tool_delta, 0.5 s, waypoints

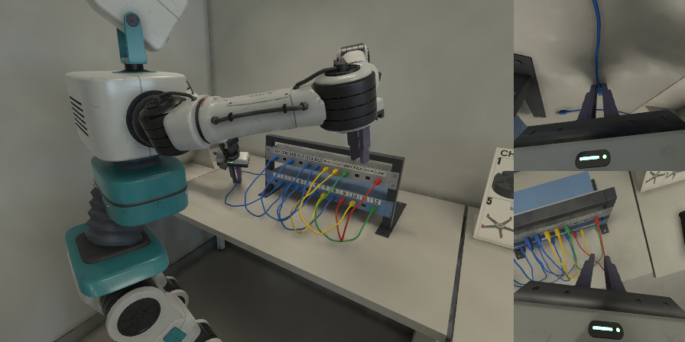R 283 251 748, 23 97 12, 48 0 -88, 23. L -88 504 1178, 8 87 50, -99 -1 16, 13. Base. Camera 530, 0 36 93, 100 0 0

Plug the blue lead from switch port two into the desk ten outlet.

R500500500 L480494352507501511487
